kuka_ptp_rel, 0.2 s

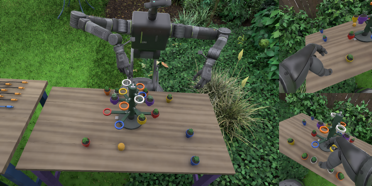R joints 139 59 -118 127 -96 48 -106, 462 -139 233, -5 38 -92, 99 11 0, 60, tips 15 9 124, 24 84 125, 6 84 125, -10 40 66, -22 39 59. L joints 123 84 -110 117 90 -48 44, 482 302 182, 0 -42 -91, -100 -1 0, 61, tips 15 -9 125, 24 -84 126, 6 -84 126, -10 -40 66, -21 -39 60. Torso joints 176. Base. Camera 1329 -135 998, -67 5 -74, 0 100 7

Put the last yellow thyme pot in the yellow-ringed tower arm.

R: PTP_REL {A1 -3.41, A2 -7.35, A3 1.55, A4 0.34, A5 -5.47, A6 -1.04, A7 6.38}
R: GRIP(59.8)
L: GRIP(60.7)
